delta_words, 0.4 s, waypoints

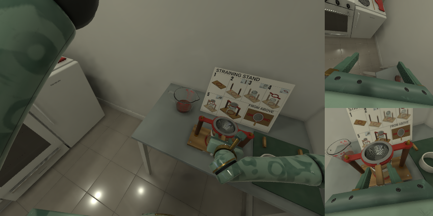R 262 501 284, 38 53 75, 89 0 -45, 45. L -427 113 230, -21 67 71, 73 -37 57, 110. Base. Head 6 47. Camera 685, 0 73 68, 100 0 0

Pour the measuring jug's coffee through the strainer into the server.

R left 9 up 41 near 18 cw 1 L left 1 near 1 tipaway 0 B500500500
